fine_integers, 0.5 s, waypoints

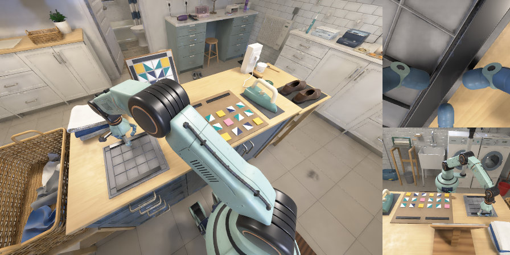R 529 297 14, 0 0 -100, 100 0 0, 37, tips 0 -27 132, 23 13 133, -23 13 133. Base. Camera 41 175 601, 53 -29 -79, -48 -88 0
52876,29681,1362,-22245,-22176,-13,3746,0,-2689,13247,2325,1305,13265,-2325,1298,13263,0,0,0

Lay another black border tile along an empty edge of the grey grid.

53791,24388,6302,-22245,-22176,-13,3748,0,-2681,13247,2371,1390,13311,-2340,1295,13255,2,0,0
